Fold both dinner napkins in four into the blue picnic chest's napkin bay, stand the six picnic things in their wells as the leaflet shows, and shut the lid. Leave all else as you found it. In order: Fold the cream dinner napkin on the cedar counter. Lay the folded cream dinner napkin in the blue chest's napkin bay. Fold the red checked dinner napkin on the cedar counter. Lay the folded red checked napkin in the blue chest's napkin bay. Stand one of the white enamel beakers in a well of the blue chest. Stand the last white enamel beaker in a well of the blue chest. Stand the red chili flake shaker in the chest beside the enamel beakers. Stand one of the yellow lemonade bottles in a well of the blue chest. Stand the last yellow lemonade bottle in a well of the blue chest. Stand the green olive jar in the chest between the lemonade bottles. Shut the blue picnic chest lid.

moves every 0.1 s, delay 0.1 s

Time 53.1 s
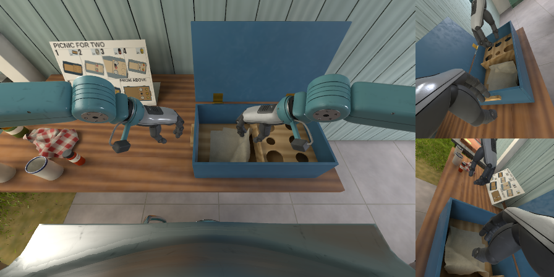C557 R530600316500600501418499557029t515525625i521568625m504569625e618544278 L468600316501600501417501444028t515474624i521432625m504431625e380541281 E500557

hold
hold
R498501508502497499500t500502500i500499500m500499500 L500500499
R495504519504493499500t500506500i500495500m500495500e493497510
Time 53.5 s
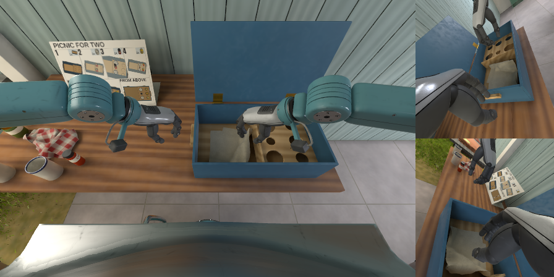C557 R529600316500600500418500557029t515525625i521568625m504569625e618544277 L467600316500600500417500444028t515474624i521432625m504431625e379540280 E500557

R491507532506488498500
R489509543508485498500t500506500i500495500m500495500
R488510549509483498500t500506500i500495500m500495500
R488511551510483498500t500505500i500495500m500495500
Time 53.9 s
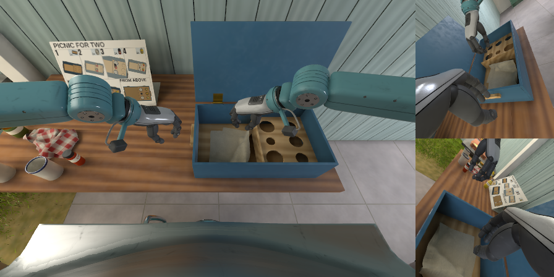C557 R526603331502600510409497542017t515532625i521563625m504563625e612544284 L467600316500600500417500444028t515474624i521432625m504431625e379540279 E500557

R489513548511482498500t500505500i500495500m500495500
R491519542510483498500t500506500i500494500m500495500
R494529533507489498500t500506500i500494500m500495500
R496540524t500506500i500494500m500495500
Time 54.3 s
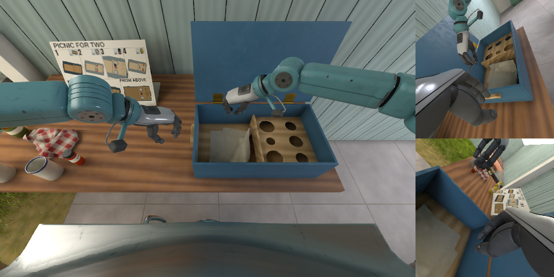C557 R521610350500597523402496518004t515538625i521557626m504557625e601547293 L467600316500600500417500444028t515474624i521432625m504431625e379540279 E500557

R499547517i500494500m500495500e480524505
R500551512t500505498i500497499m500499499e480526502
R500553510t501515494i499490496m500496498e478530500
R500552509t501518493i499489495m500495497e476532498
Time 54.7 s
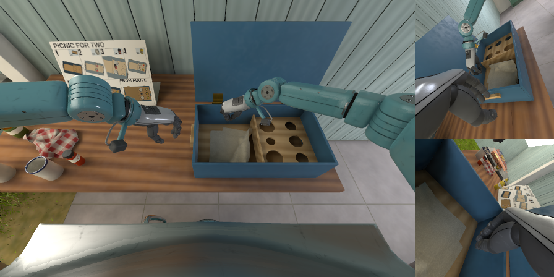C557 R520630357501597524401497516000t515542625i521552626m504553625e591558296 L467600316500600500417500444028t515474624i521432625m504431625e379540279 E500557

R500540507t501509497i499494497m500498499e480525497
R500526504t501503500i499497499m500500501e485517497
R500518502t501502499e489511498
R500515501t501502499i500497499 L500500500
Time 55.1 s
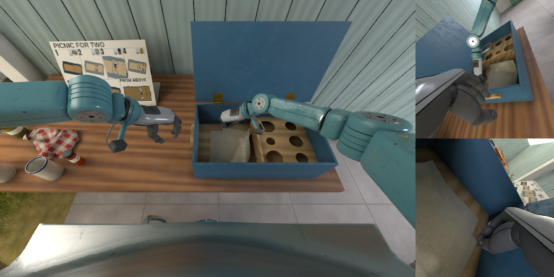C557 R520646360501597524401497516000t514544624i521553626m504552625e583569295 L467600316500600500417500444028t515474624i521432625m504431625e379540279 E500557

R501511502
R500507502
R500504500
Rt501509497i499494498m500498499
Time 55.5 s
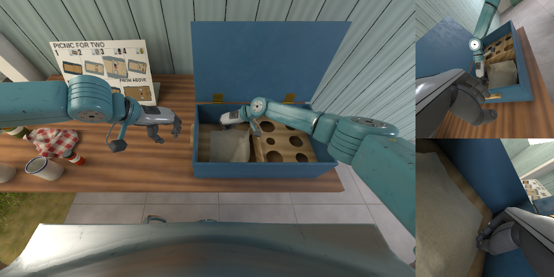C557 R520650361501597525401496516000t514543624i522552625m504552625e579572294 L467600316500600500417500444028t515474624i521432625m504431625e379540280 E500557

Rt503521492i498487495m501495497
Rt504531484i498480490m501491494
Rt505531485i498479490
R499502500500500500500i498479489
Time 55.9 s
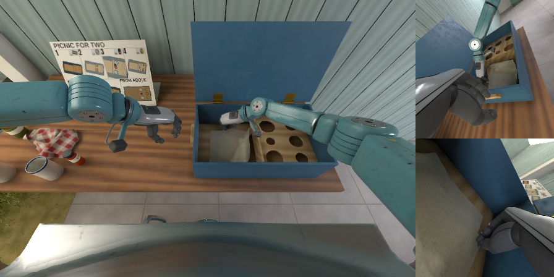C557 R520650361501597525401496516000t513547623i520551625m504551624e579572294 L467600316500600500417500444028t515474624i521432625m504431625e379540280 E500557

R496501500t506528485
R491502499t506528485
R487501499
R486501499
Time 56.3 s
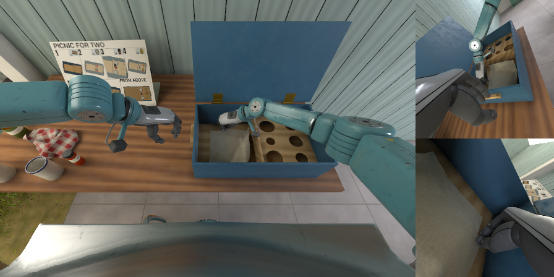C557 R518650361500597525401496517000t513548623i522550625m504551624e578572294 L467600316500600500417500444028t515474624i521432625m504431625e379540280 E500557

R486501499i497481490
R486502499
R486502499
R486501499
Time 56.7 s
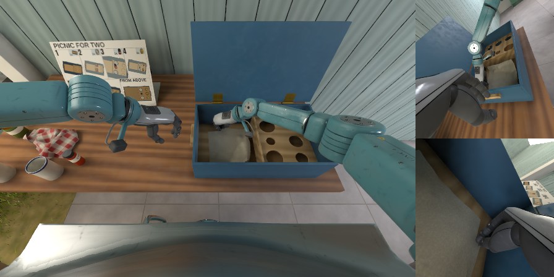C557 R512650360501597525401496517000t513548623i522549625m504551624e574572296 L467600316500600500417500444028t515474624i521432625m504431625e379540280 E500557

R486501499
R489502500
R492502499
hold
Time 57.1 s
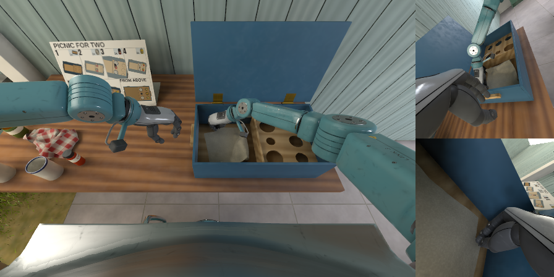C557 R507650360501597525401496516000t513548623i522549624m504551624e571572296 L467600316500600500417500444028t515474624i521432625m504431625e379540280 E500557

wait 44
R500500500
Rt505520489i498488493m500496497
Rt503495499i500507500m500512501
R500498499t502471503i499529502m500525502
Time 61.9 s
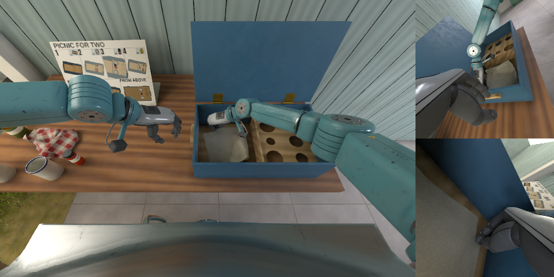C557 R507650360501597525401496516000t514551622i524547623m504553624e570572296 L467600316500600500417500444028t515474624i521432625m504431625e379540279 E500557

R499494500t501459504i499534503m499528502
R500489500t502465503i499525501m500520500
R500487500500499500500t500479499i498515499m500513499
R500489499501497500500t500491499m501506499
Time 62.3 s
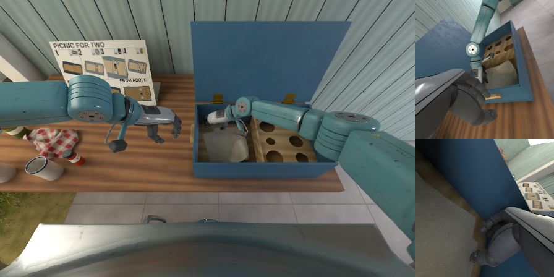C557 R507646360501597525401496516054t515512625i523580626m504582626e572570297 L467600316500600500417500444028t515474624i521432625m504431625e379540279 E500557

R499494498501494500500
R499497498502491500500
R499499497502490500500
R499500497502490499500
